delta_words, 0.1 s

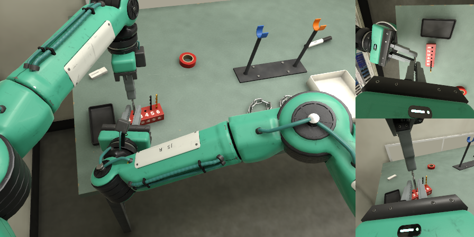R -77 573 395, 7 23 97, 99 -9 -5, 15. L -81 525 416, 10 97 -24, -13 25 96, 5. Camera 715, 5 83 55, 100 -6 0

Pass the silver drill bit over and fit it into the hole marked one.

R right 0 tipaway 0 open 11 L right 0 tipaway 0 close 5
